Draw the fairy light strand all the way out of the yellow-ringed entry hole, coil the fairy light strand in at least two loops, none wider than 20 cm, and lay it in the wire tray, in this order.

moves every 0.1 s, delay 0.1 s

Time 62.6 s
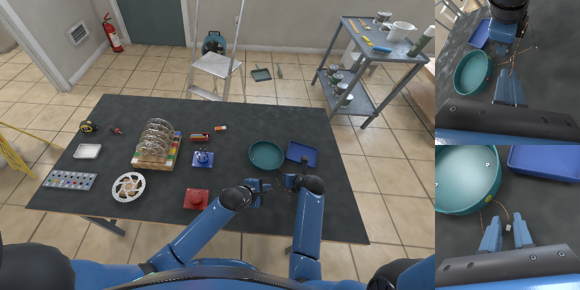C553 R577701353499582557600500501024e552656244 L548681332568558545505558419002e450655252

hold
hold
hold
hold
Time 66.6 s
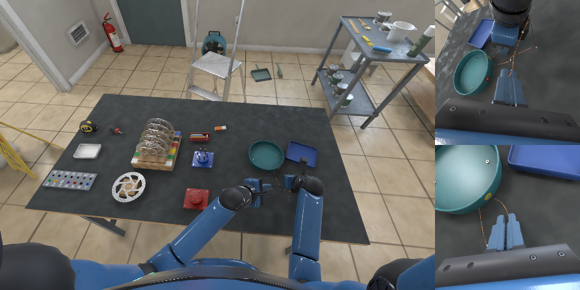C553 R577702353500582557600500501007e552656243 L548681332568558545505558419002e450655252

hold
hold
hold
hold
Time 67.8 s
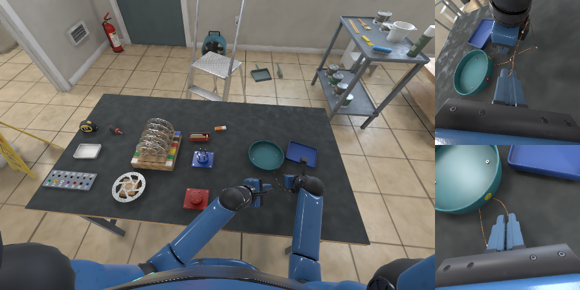C553 R577702353500582557600500501007e552656243 L548681332568558545505558419002e450655252

hold
hold
hold
hold
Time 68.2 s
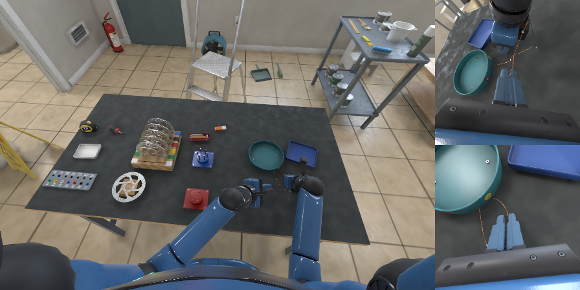C553 R577702353500582557600500501007e552656243 L548681332568558545505558419002e450655252

hold
hold
hold
hold
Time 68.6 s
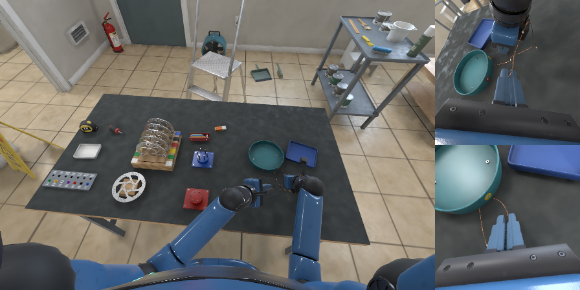C553 R577702353500582557600500501007e552656243 L548681332568558545505558419002e450655252

hold
hold
hold
hold
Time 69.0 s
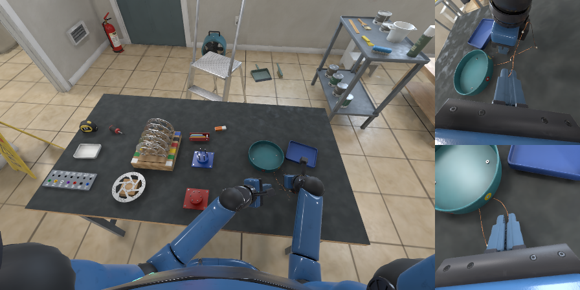C553 R577702353500582557600500501007e552656243 L548681332568558545505558419002e450655252

R501500498503493500500
R502499496505486501500
R503499494506483502500
R502499495506483501500
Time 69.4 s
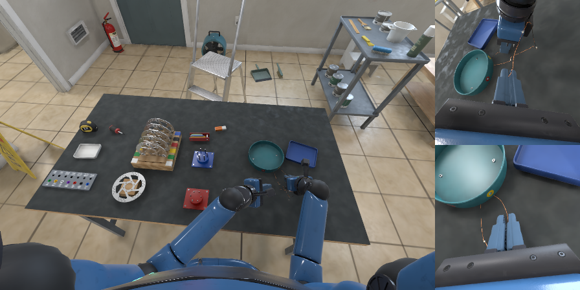C554 R580701348492579561599501512007e553655240 L551680329569558544503558419002e451655251

R502498495506483501500
R502498494505483501500
R504498493505486501500
R505498492504489501500
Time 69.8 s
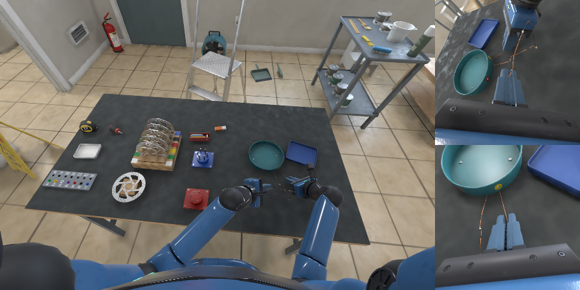C553 R578701349473573563592500539007e552656244 L548681332568558545505558419002e450655252

R505499491503492501500
R506500490502494501500
R507500489501495501500
R507500489500496501500
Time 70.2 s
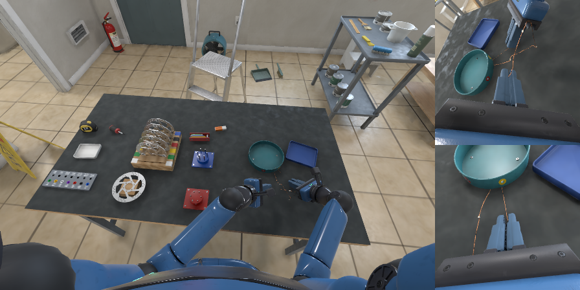C554 R583700343466569564588500548007e554655242 L551680329569558544503558418002e451655251

R508500488500496500500
R509500487501496500500
R509499487501496500500
R509499488500496500500
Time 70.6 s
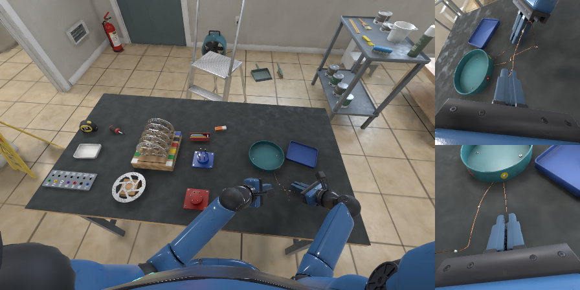C554 R586700338461567563584499554008e555655242 L551680329569558544503558418002e451654250

R505499492
R501500498
R499501501500500500500
hold
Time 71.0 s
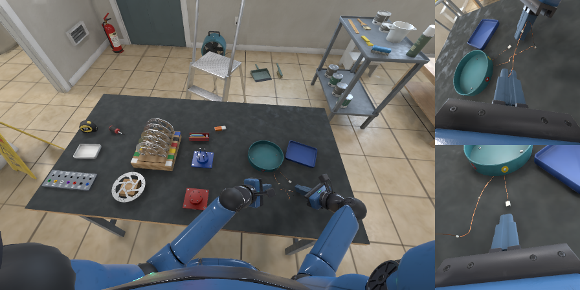C555 R588702334458567561582500557000e557656241 L552682327569558544504558419002e452656248

hold
hold
hold
hold
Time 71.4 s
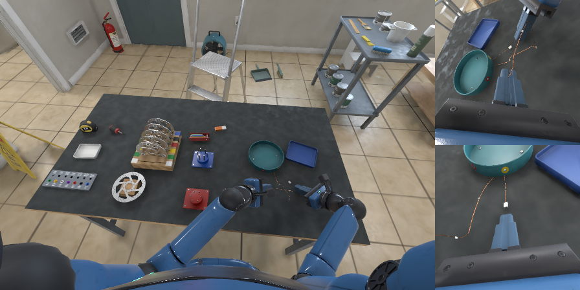C553 R584701340457567561582500558000e554655246 L548681332568558545505558419002e450655252

hold
hold
hold
hold
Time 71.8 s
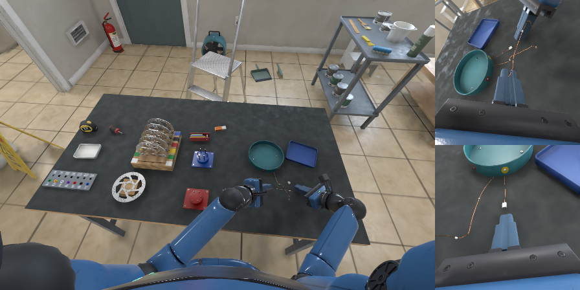C553 R584701340458567561582500557000e554655246 L548681332568558545505558419002e450655252

hold
hold
hold
hold
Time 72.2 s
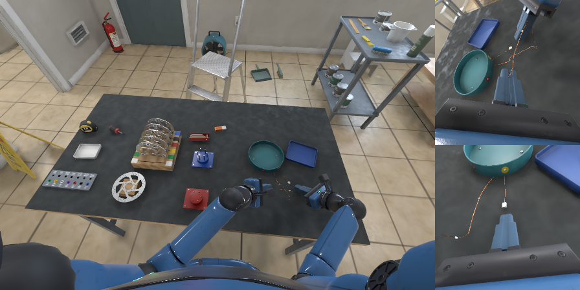C553 R584701340458567561582500557000e554655246 L548681332568558545505558419002e449655252

hold
hold
hold
hold
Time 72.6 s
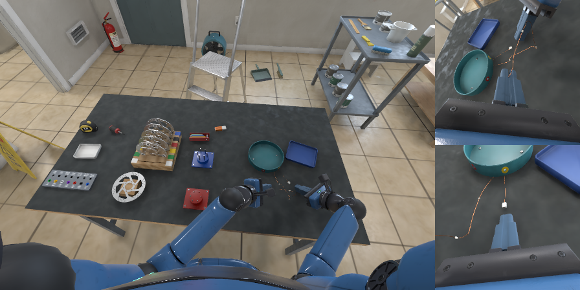C553 R584701340458567561582500557000e554655246 L548681332568558545505558419002e450655252

hold
hold
hold
hold
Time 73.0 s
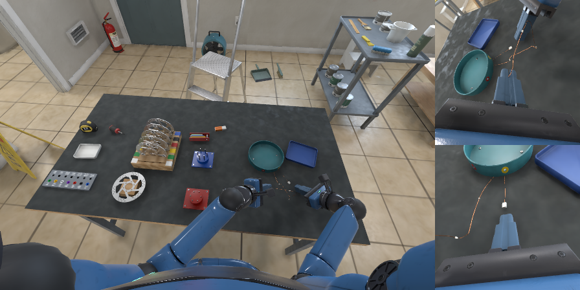C553 R584701340458567561582500557000e554655246 L548681332568558545505558419002e450655252

hold
hold
hold
hold
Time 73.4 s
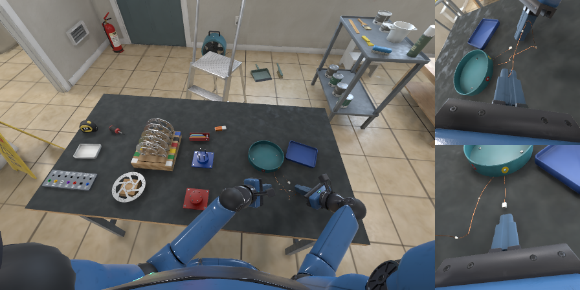C553 R584701340458567561582500557000e554655246 L548681332568558545505558419002e450655252

hold
hold
R500500500500500500524
hold
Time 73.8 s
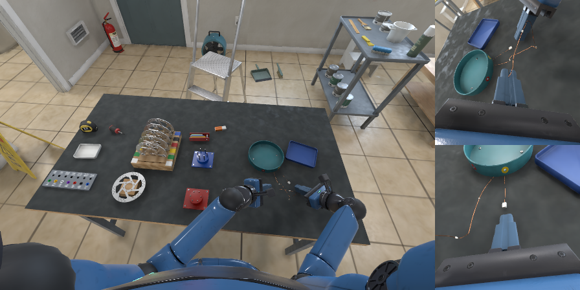C553 R584701340458567561582500557000e554655246 L548681332568558545505558419002e450655252

hold
hold
hold
hold
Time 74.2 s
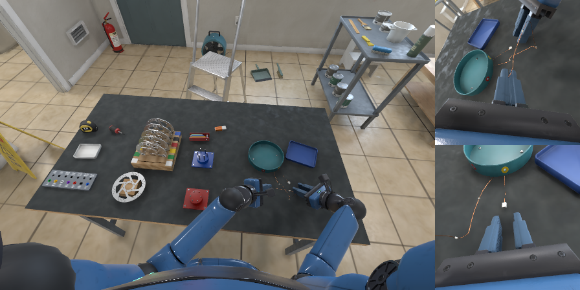C553 R584701340458567561582500557024e554655246 L548681332568558545505558419002e450655252

hold
R497498503499501499500
R493497507497502498500
R491497509496502498500
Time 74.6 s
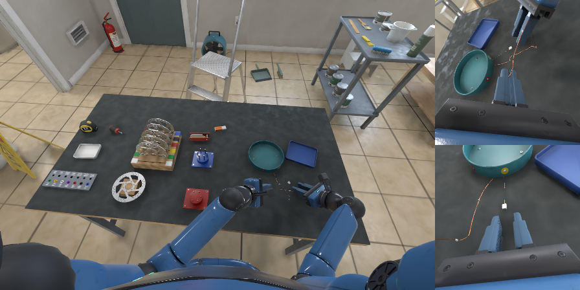C553 R584701340458567561582499557024e554655246 L548681332568558545505558419002e449655252

R492497510496502498500
R493498510496502498500
R493499508497502498500
R494500508497502498500
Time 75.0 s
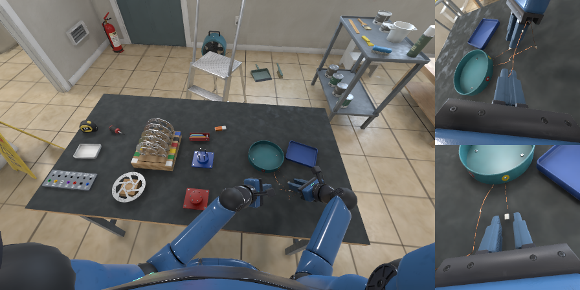C553 R580700345463573557584500554024e554655247 L548681332568558545505558419002e450655252

R495502507497501498500
R495503507498501499500
R495504507499501499500
R497503505499501499500
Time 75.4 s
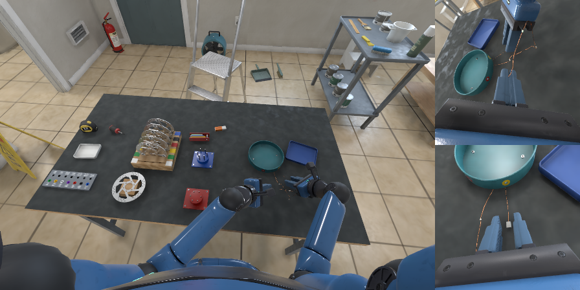C553 R578701348466576555585500552024e555655248 L548681332568558545505558419002e450655252

hold
hold
hold
R500500500
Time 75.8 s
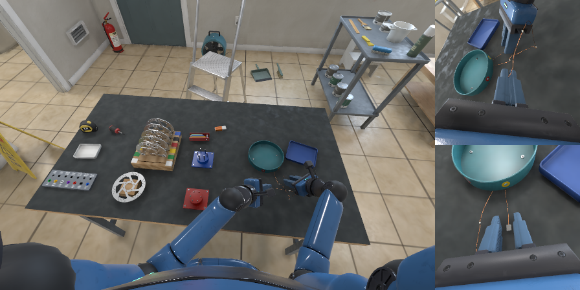C553 R577701349467577555586500552024e555655248 L548681332568558545505558419002e450655252

hold
hold
hold
hold
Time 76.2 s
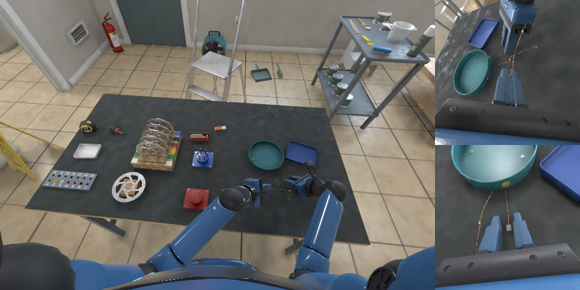C553 R577702349467576555586500552024e555655249 L548681332568558545505558419002e450655252

hold
hold
hold
hold
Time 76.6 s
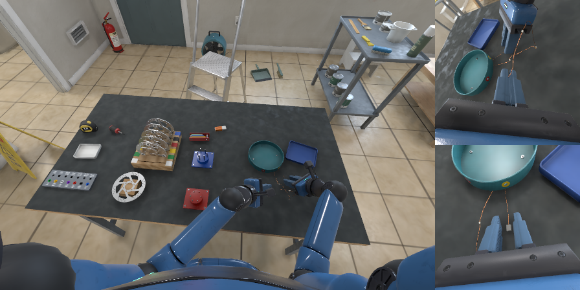C553 R577702349467576555586500552024e555655249 L548681332568558545505558419002e450655252

hold
hold
hold
hold
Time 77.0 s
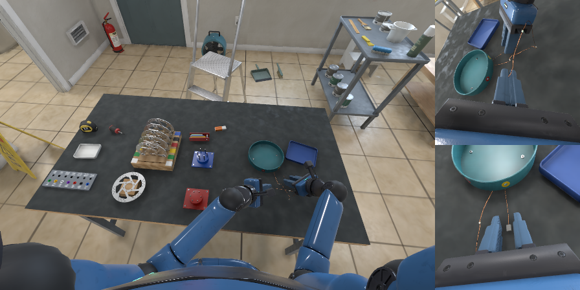C553 R577702349467576555586500552024e555655249 L548681332568558545505558419002e450655252

hold
hold
hold
hold
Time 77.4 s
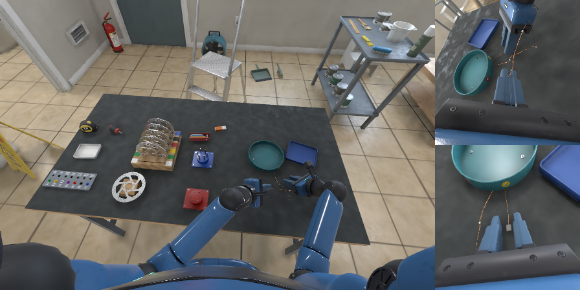C553 R577702349467576555586500552024e555655249 L548681332568558545505558419002e450655252

hold
hold
R500500500500500500476
hold
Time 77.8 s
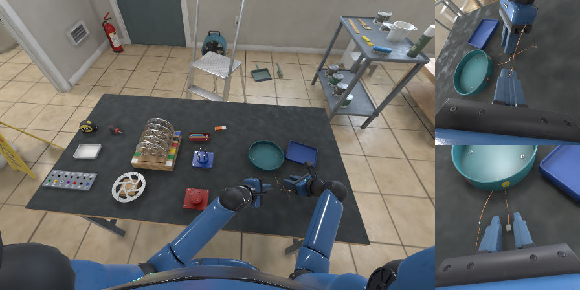C553 R577702349467576555586500552024e555655249 L548681332568558545505558419002e450655252

hold
hold
hold
hold
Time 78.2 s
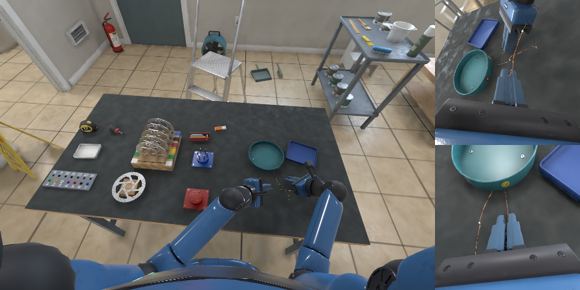C553 R577702349467576555586500552007e555655249 L548681332568558545505558419002e450655252

hold
hold
hold
hold
